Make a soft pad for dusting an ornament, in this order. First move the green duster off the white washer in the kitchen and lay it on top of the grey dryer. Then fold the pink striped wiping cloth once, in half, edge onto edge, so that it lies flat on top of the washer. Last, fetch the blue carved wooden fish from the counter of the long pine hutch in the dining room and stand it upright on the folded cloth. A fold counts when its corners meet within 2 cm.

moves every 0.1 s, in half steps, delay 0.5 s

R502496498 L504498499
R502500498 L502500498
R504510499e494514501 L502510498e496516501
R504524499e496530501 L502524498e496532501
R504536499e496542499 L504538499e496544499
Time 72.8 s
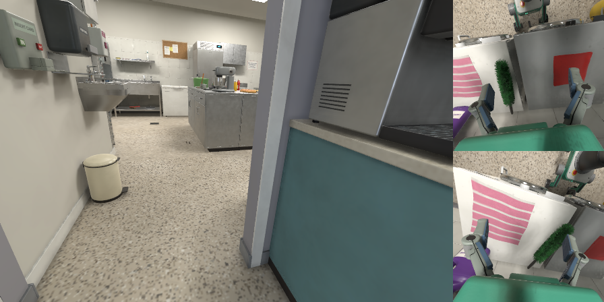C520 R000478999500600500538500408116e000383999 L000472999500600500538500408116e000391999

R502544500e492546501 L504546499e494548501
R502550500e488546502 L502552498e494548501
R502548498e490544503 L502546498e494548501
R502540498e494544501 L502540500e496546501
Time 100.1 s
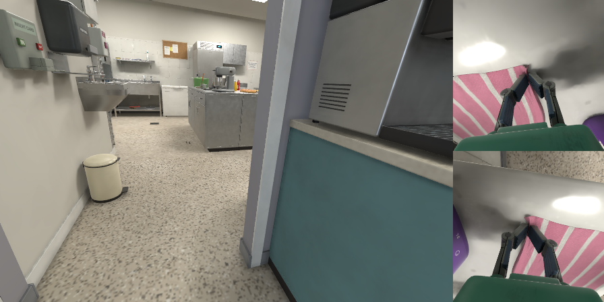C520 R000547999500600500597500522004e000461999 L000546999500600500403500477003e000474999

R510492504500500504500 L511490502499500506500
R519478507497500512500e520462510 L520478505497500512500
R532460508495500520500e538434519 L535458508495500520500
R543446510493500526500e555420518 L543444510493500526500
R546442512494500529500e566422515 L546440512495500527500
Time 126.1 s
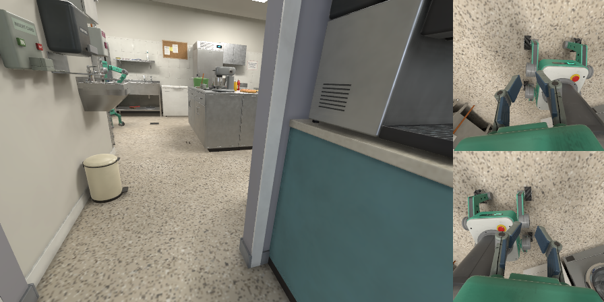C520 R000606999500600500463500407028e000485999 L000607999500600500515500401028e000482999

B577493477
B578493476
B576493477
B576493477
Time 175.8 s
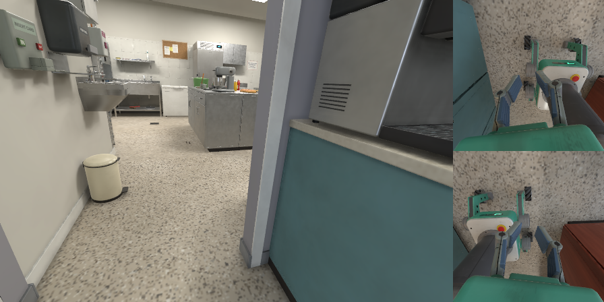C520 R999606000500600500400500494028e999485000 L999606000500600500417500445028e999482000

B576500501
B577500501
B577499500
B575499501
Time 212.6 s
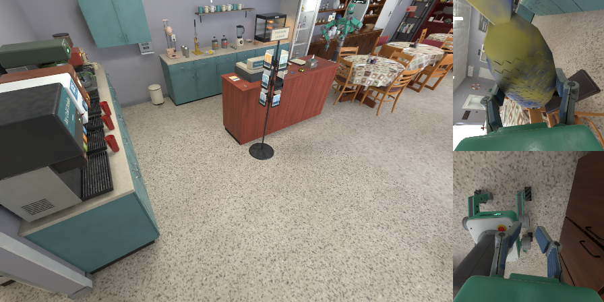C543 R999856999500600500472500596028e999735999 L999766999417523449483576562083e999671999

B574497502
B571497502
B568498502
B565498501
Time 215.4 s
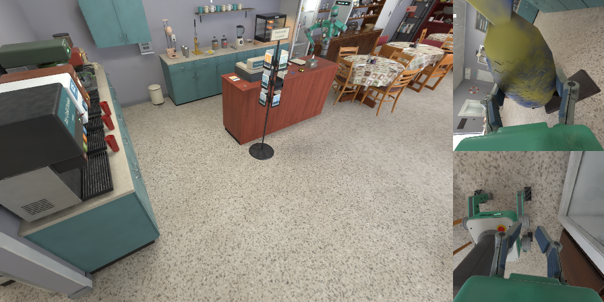C543 R999856999500600500470500595028e952735999 L999766999418523448482576562083e999671999

B574502499
B575502499
B575502499
B576501499
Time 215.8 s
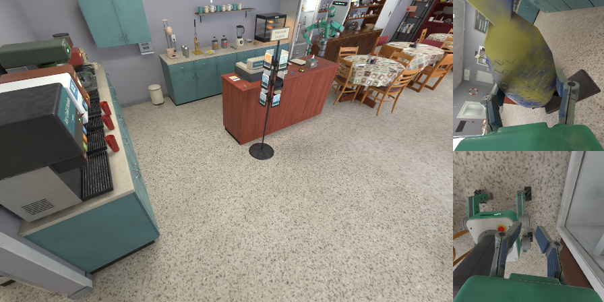C543 R980856999500600500471500596028e930735999 L976766999417523448482576562083e999671999

B575501499
B573501499
B570501500
B568501500
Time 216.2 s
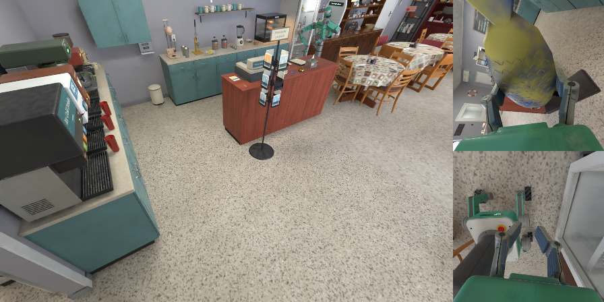C543 R951856999500600500471500596028e898735999 L947766999417523448482576562083e976671999

B565501499
B562502499
B557501499
B552501499
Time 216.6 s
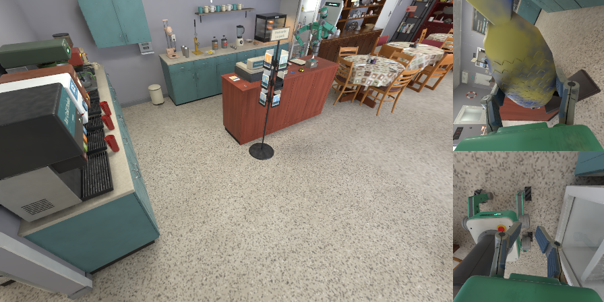C543 R925856999500600500471500596028e872735999 L920766999417523449482576562083e950671999

B546501499
B540501500
B534500500
B528500500
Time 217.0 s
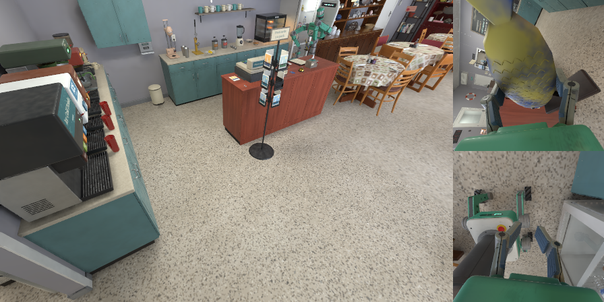C543 R905856999500600500471500596028e855735999 L900766999417523449482576562083e932671999

B522501499
B515501500
B508500500
B503500500
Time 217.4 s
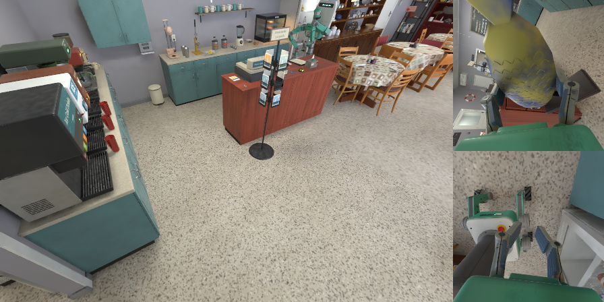C543 R888856999500600500472500596028e838735999 L883766999417523449482576562083e916671999

B503500500
B507500500
B512500500
B516500499
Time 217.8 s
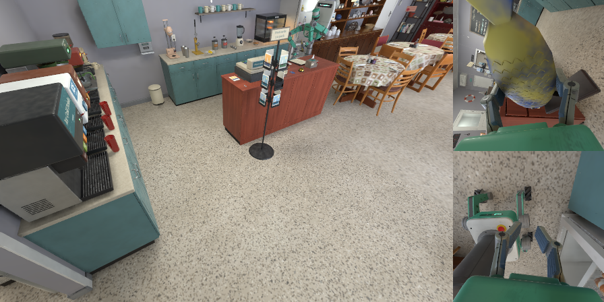C543 R880856999500600500472500596028e830735999 L874766999417523449483576562083e907671999

B520500499
B523500500
B527500500
B531500499
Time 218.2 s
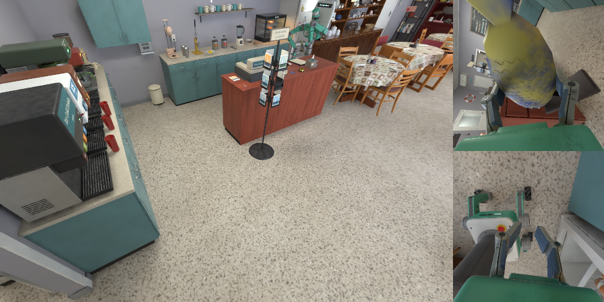C543 R879856999500600500472500596028e828735999 L874766999417522449482576562083e906671999

B535500499
B538500500
B542499500
B545499499
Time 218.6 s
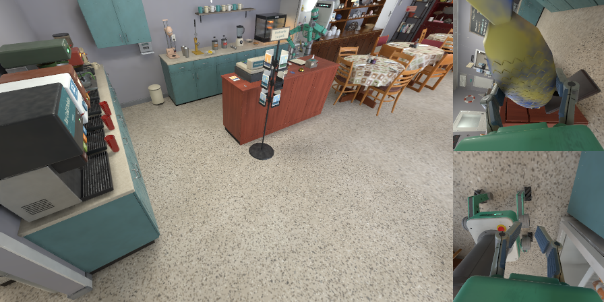C543 R872856999500600500472500596028e822735999 L867766999417522449483576562083e899671999

B549500499
B552500499
B555500499
B557500499
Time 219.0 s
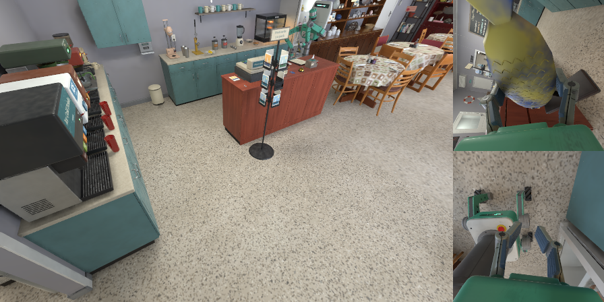C543 R860856999500600500472500596028e810735999 L854766999417523449483576562083e886671999

B560500499
B563500499
B566500499
B567499499
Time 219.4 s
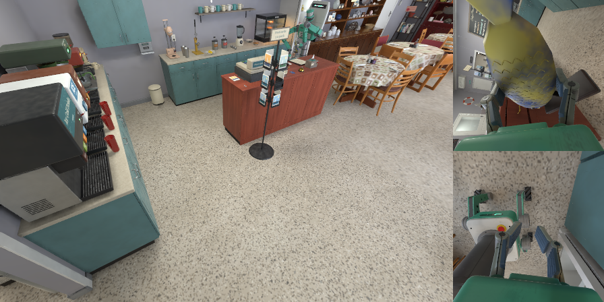C543 R842856999500600500472500596028e792735999 L837766999417522449483576562083e869671999

B569499499
B571500499
B573500499
B574500498
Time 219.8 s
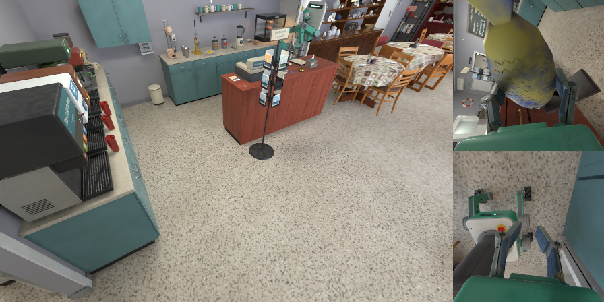C543 R821856999500600500472500596028e771735999 L815766999417522450483576562083e847671999

B576499498
B577500499
B578500499
B578500499
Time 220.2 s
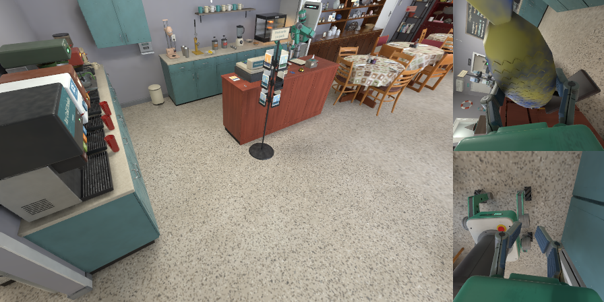C543 R796856999500600500473500596028e746735999 L790766999416522450483576562083e822671999

B578499499
B578499499
B579500498
B579500498
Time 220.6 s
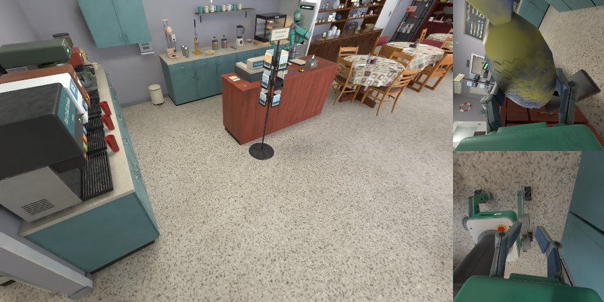C543 R765856999500600500473500596028e712735999 L758766999416523450483576563083e787671999

B578500499
B577499499
B577499499
B576500499
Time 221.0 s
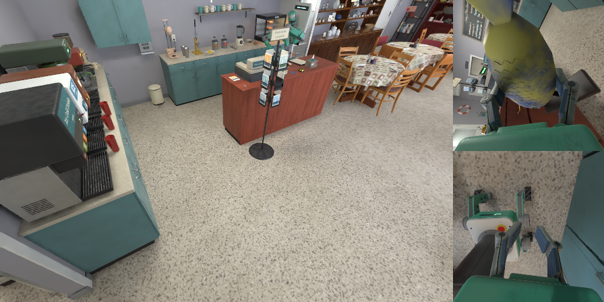C543 R741856999500600500473500596028e691735999 L733766999416523451484576563083e766671999

B575500499
B573500498
B572500498
B570500499
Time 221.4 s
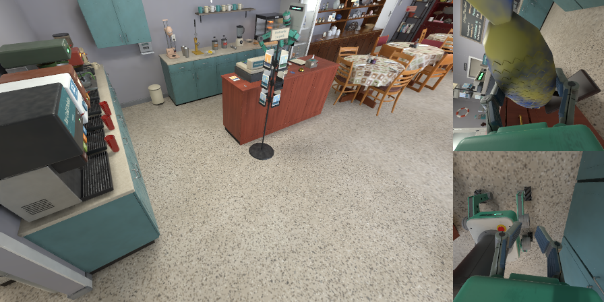C543 R712856999500600500474500596028e662735999 L704766999416523451484576563083e737671999

B567499499
B565499499
B564500499
B561500499
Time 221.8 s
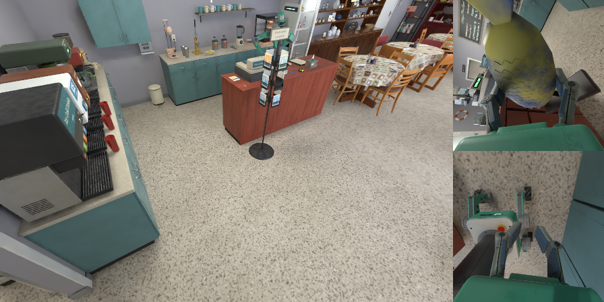C543 R685856999500600500474500597028e635735999 L677766999416523451484576563083e709671999

B558500499
B555500499
B553500499
B550500499
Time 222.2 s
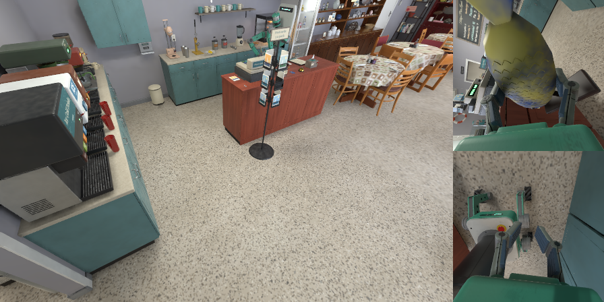C543 R660856999500600500475500597028e610735999 L651766999415523452484576563083e684671999

B546500499
B542500499
B539499500
B535499500
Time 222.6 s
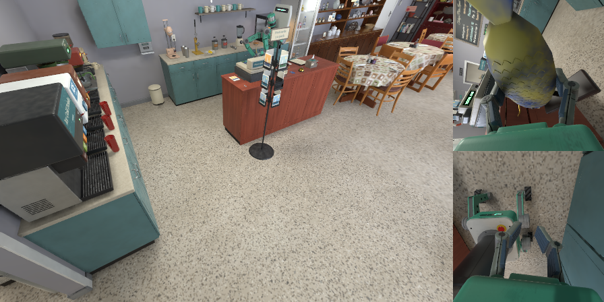C543 R638856999500600500475500597028e589735999 L630766999415523452485576563083e662671999

B532500500
B528500499
B525500499
B521500500
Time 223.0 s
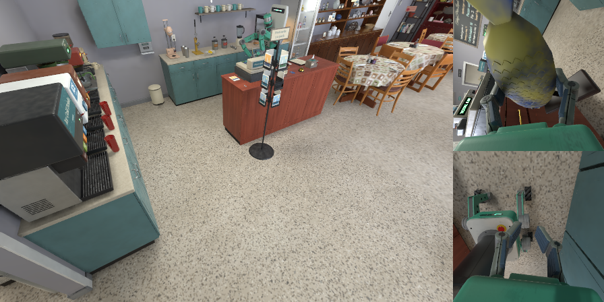C543 R621856999500600500475500597028e572735999 L612766999415523452485576563083e645671999

B517500500
B513500500
B508500500
B504500500
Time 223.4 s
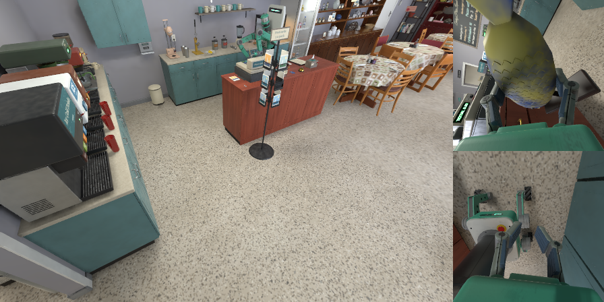C543 R609856999500600500475500597028e560735999 L600766999415523452485576563083e633671999

B502500500
B505500500
B510500500
B516500500
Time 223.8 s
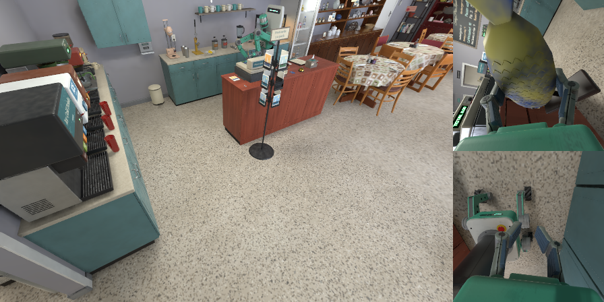C543 R603856999500600500475500597028e553735999 L593766999415523452485576563083e626671999

B521500500
B526500500
B531499500
B537499500
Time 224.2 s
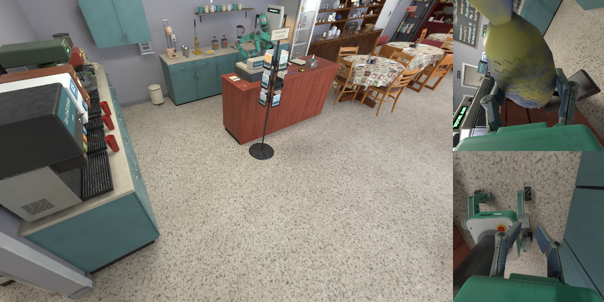C543 R601856999500600500475500597028e550735999 L592766999415522452485576563083e624671999

B541500500
B546500499
B550500499
B554499500
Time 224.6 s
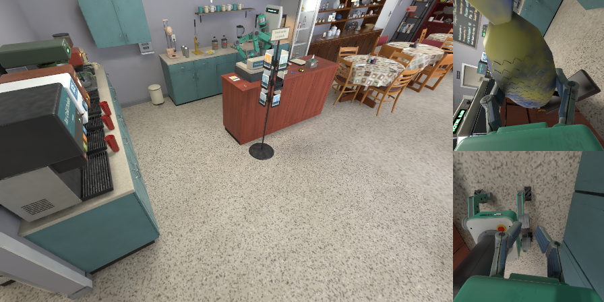C543 R594856999500600500475500597028e544735999 L585766999415522452485576563083e618671999

B557499500
B561499500
B565500500
B568500500
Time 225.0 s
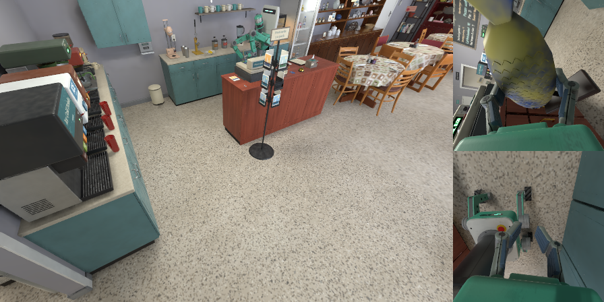C543 R579856999500600500475500597028e530735999 L570766999415523452485576563083e603671999

B570500500
B572499500
B574499500
B576499500
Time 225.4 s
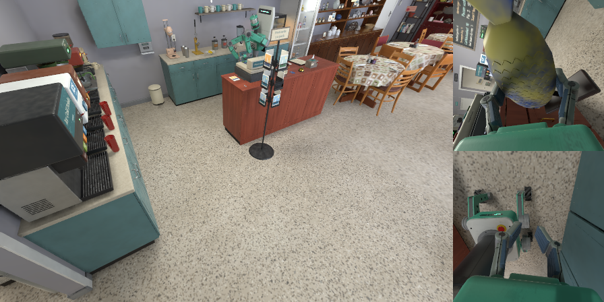C543 R558856999500600500475500597028e509735999 L549766999415522452485576563083e582671999

B576499500
B577499500
B577500500
B577500500
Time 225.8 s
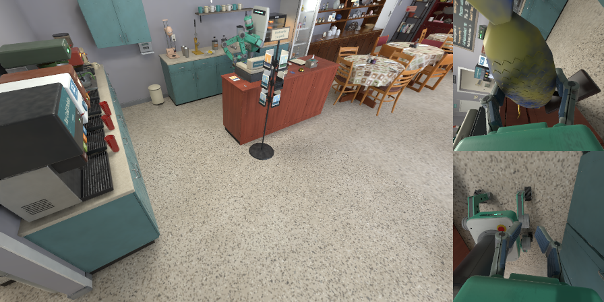C543 R529856999500600500475500597028e476735999 L520766999415522452485576563083e549671999

B577499500
B576499500
B575499500
B573499499
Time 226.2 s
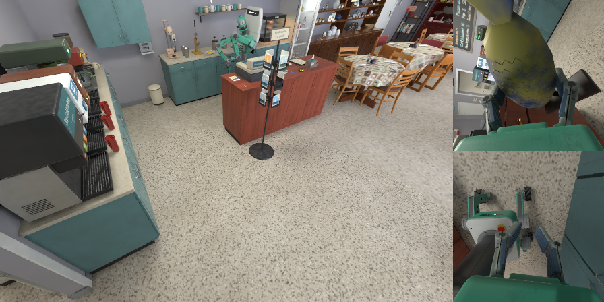C543 R505856999500600500475500597028e455735999 L495766999415523452485576563083e528671999

B572499500
B569500500
B565500500
B562500500
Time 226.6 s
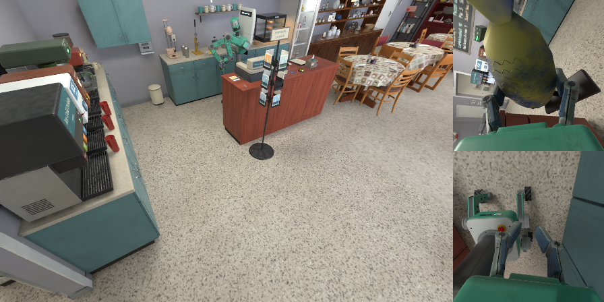C543 R473856999500600500475500597028e420735999 L463766999415523452485576563083e493671999

B560499500
B556499500
B552499500
B548500500
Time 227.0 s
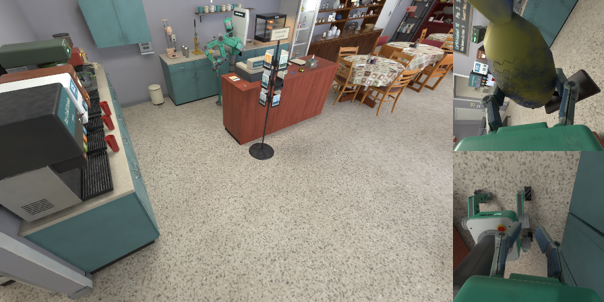C543 R450856999500600500475500597028e400735999 L440766999415523452485576563083e473671999

B543500500
B538500500
B534500500
B529500500
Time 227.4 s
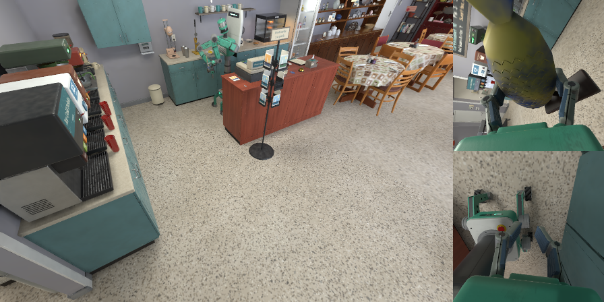C543 R425856999500600500475500597028e374735999 L416766999415523452485576563083e446671999

B523499500
B518499500
B513500500
B507500500
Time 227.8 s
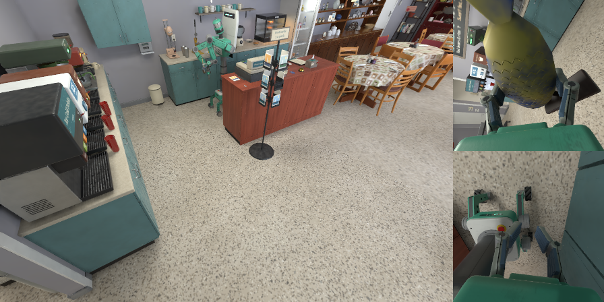C543 R412856999500600500475500597028e362735999 L402766999415523452485576563083e435671999

B503500500
B503500501
B506500504
B510500507
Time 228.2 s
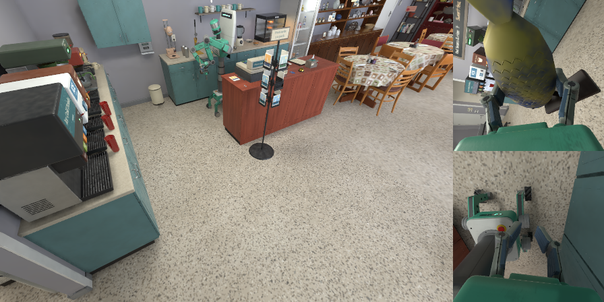C543 R402856999500600500475500597028e352735999 L392766999415523452485576563083e425671999

B515499509
B519499512
B523499514
B526500517
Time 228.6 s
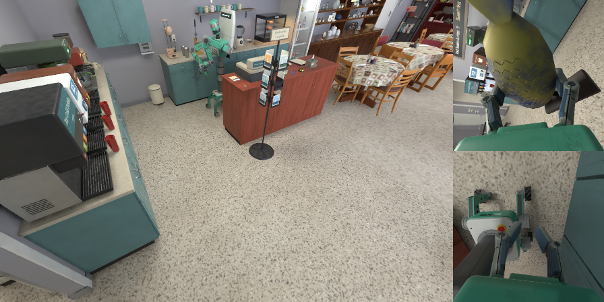C543 R400856999500600500475500597028e350735999 L391766999415522452485576563083e423671999

B530499519
B534499522
B538499524
B541500526
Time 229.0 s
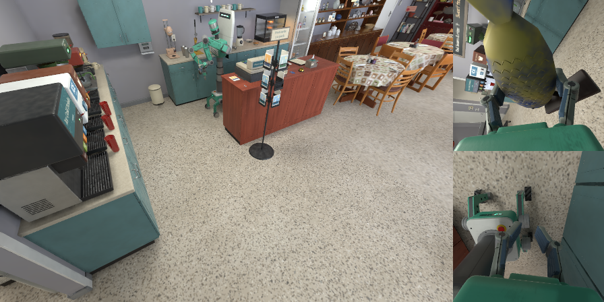C543 R395856999500600500473500596028e345735999 L388766999416522450483576563083e421671999

B544499528
B547499530
B551499532
B554500534
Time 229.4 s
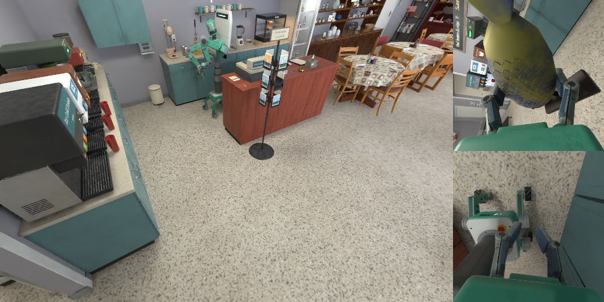C543 R382856999500600500467500594028e330735999 L383766999420522445479576561083e413671999

B557500537
B559500538
B562500540
B565500541
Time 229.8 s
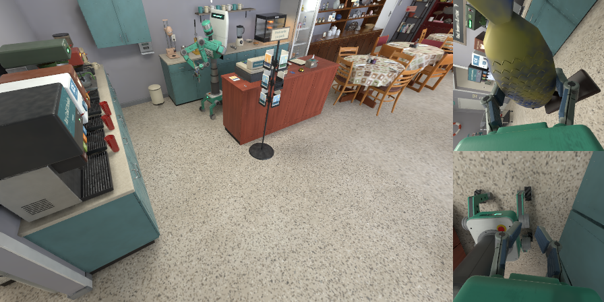C543 R366856999500600500459500591028e313735999 L376766987425523438474576559083e405671999

B567499542
B568499543
B570500545
B572500546
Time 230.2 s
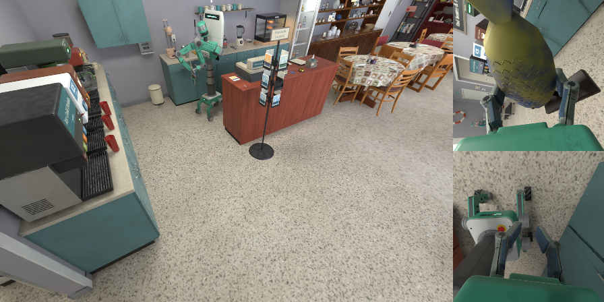C543 R350856999500600500451500587028e299735999 L370766968431523432469576557083e398671990

B574500547
B576500548
B576501549
B578501550
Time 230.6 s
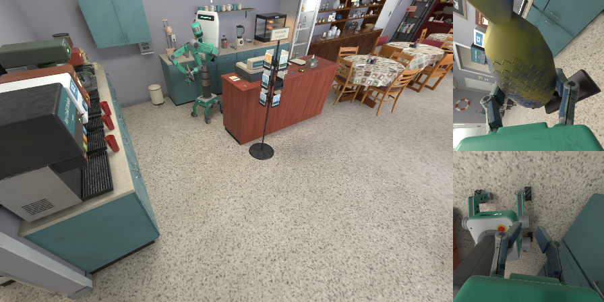C543 R329856999500600500439500579028e278735999 L364766939441523423461576552083e389671961

B578500550
B579500550
B579500550
B579500550
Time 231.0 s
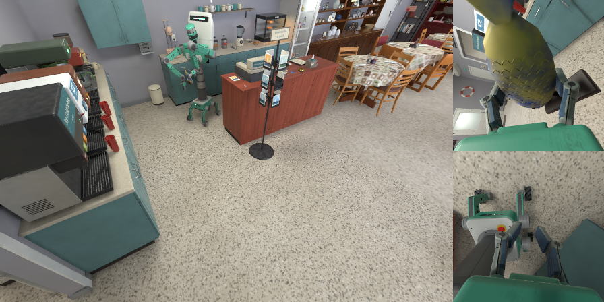C543 R314856999500600500429500570028e264735987 L363766910452523415454576546083e384671935

B578500550
B578501550
B578501550
B577500549
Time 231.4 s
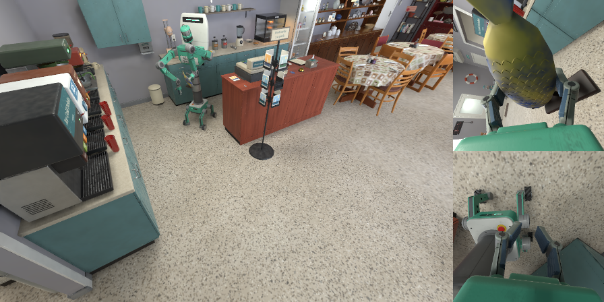C543 R304856974500600500420500560028e259735952 L366766883463523410449576540083e383671913

B577500549
B576500548
B574500547
B572500546
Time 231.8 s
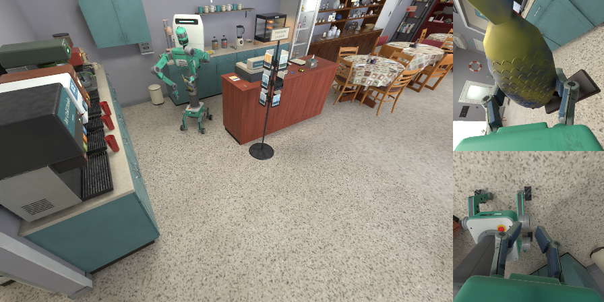C543 R298856929500600500411500546028e257735894 L374766848479523405443576531083e387671878

B571500546
B569500545
B567500543
B565500541
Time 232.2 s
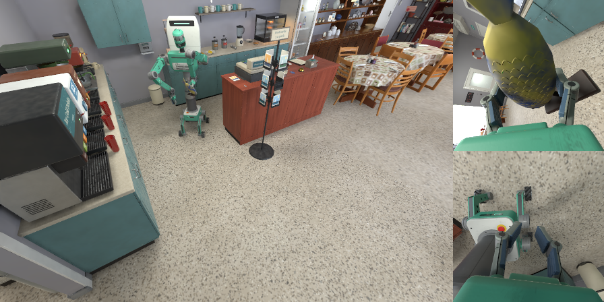C543 R299856894500600500406500535028e261735860 L384766824491523403440576523083e392671858

B563500539
B559500538
B557499537
B554499535
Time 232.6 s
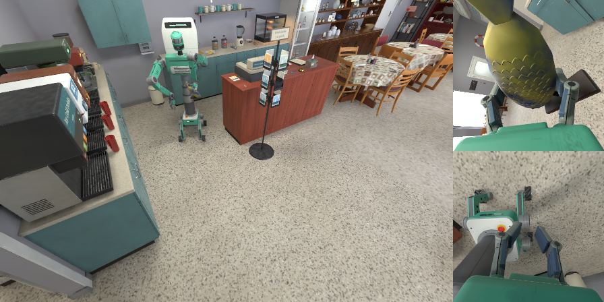C543 R305856853500600500402500520028e275735809 L400766796506523403437576514083e404671829

B552499533
B548500530
B544499528
B541499526
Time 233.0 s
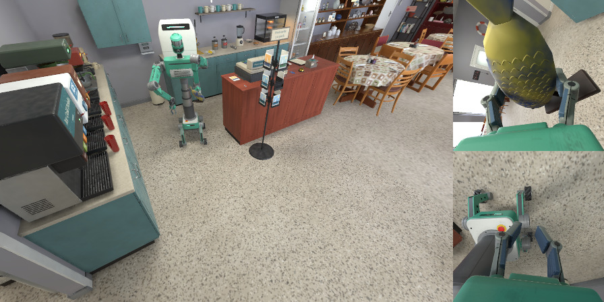C543 R314856822500600500400500509028e289735776 L415766777517523404436576507083e415671810

B538499525
B535500522
B531500520
B527499517
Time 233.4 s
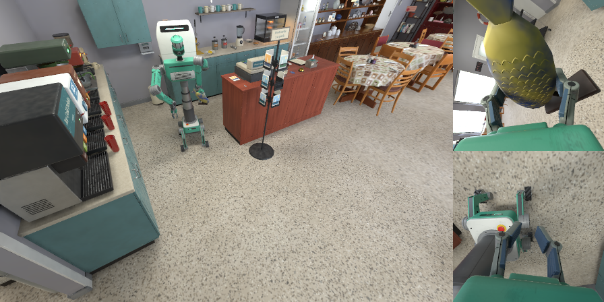C543 R324856798500600500400500499028e303735750 L429766762526523406435576501083e425671796

B523499515
B519499512
B515500510
B511500507
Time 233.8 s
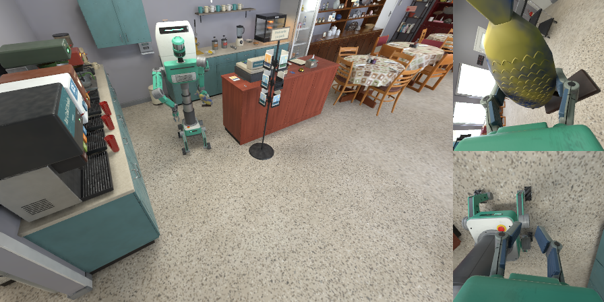C543 R332856783500600500400500493028e312735736 L438766753532523408435576497083e431671788

B508500505
hold
hold
hold
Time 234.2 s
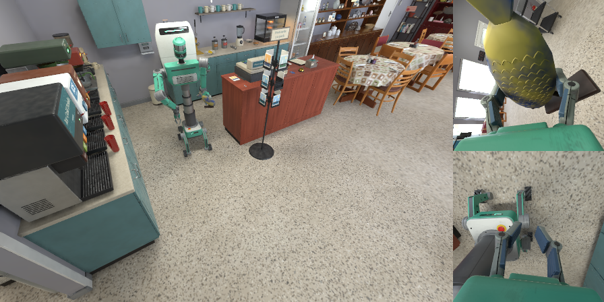C543 R338856772500600500401500489028e320735724 L446766747536523409436576494083e437671782

hold
hold
hold
B502500500
